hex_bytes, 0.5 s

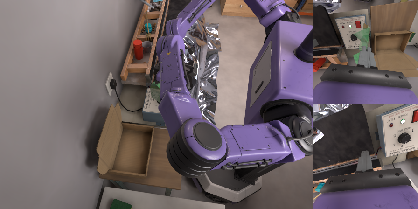R 58 681 695, -7 100 2, -26 0 -97, 0. L 21 591 467, -8 100 3, -41 0 -91, 2. Camera 882, -1 83 55, 100 2 0

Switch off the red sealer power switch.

6DDC328177D77FF5DFFCD969B9E7E17E27FF5C2F47
